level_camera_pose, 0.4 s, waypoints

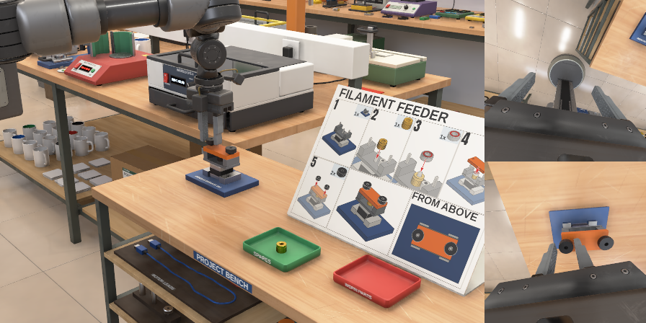R -80 490 1430, 0 100 0, 77 0 -64, 34. L -461 263 1510, 0 100 0, 73 0 -68, 110. Base. Camera 596, 0 36 93, 100 1 0
R480623608500600500577500436034 L385566628500600500573500432110 B500500500

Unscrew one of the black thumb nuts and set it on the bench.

R480623607500600500577499436000 L385566627
